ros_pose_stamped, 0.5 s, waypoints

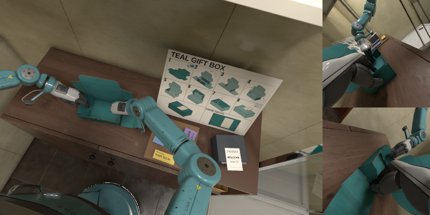R 515 -3 17, 34 5 -94, -13 99 0, 0, tips 16 41 124, 17 51 125, 6 46 63. L 473 169 38, 3 -26 -97, -12 96 -26, 6, tips 15 -35 125, 15 -70 125, 7 -43 74. Base. Camera 211 -199 797, 43 5 -90, 28 -96 8
right_pose: {position: {x: 0.5154, y: -0.0026, z: 0.0174}, orientation: {x: -0.065, y: 0.982, z: 0.013, w: 0.176}}
right_gripper: {position: 0.0000}
right_thumb: {thumb_x: 0.0158, thumb_y: 0.0406, thumb_z: 0.1238}
right_index: {index_x: 0.0166, index_y: 0.0511, index_z: 0.1254}
right_middle: {middle_x: 0.0061, middle_y: 0.0455, middle_z: 0.0627}
left_pose: {position: {x: 0.4735, y: 0.1690, z: 0.0383}, orientation: {x: -0.064, y: 0.989, z: -0.130, w: 0.009}}
left_gripper: {position: 0.0060}
left_thumb: {thumb_x: 0.0153, thumb_y: -0.0354, thumb_z: 0.1248}
left_index: {index_x: 0.0147, index_y: -0.0695, index_z: 0.1255}
left_middle: {middle_x: 0.0066, middle_y: -0.0433, middle_z: 0.0744}
base: {forward: 0.0000, left: 0.0000, turn_left: 0.000}

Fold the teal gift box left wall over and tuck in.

right_pose: {position: {x: 0.5164, y: -0.0032, z: 0.0199}, orientation: {x: -0.067, y: 0.983, z: 0.014, w: 0.171}}
right_thumb: {thumb_x: 0.0192, thumb_y: 0.0639, thumb_z: 0.1133}
right_index: {index_x: 0.0214, index_y: 0.0262, index_z: 0.1131}
right_middle: {middle_x: 0.0062, middle_y: 0.0446, middle_z: 0.0635}
left_pose: {position: {x: 0.4742, y: 0.1696, z: 0.0342}, orientation: {x: -0.060, y: 0.990, z: -0.131, w: 0.007}}
left_gripper: {position: 0.0000}
left_thumb: {thumb_x: 0.0175, thumb_y: -0.0608, thumb_z: 0.1137}
left_index: {index_x: 0.0184, index_y: -0.0437, index_z: 0.1167}
left_middle: {middle_x: 0.0066, middle_y: -0.0433, middle_z: 0.0699}
base: {forward: 0.0006, left: 0.0000, turn_left: 0.000}
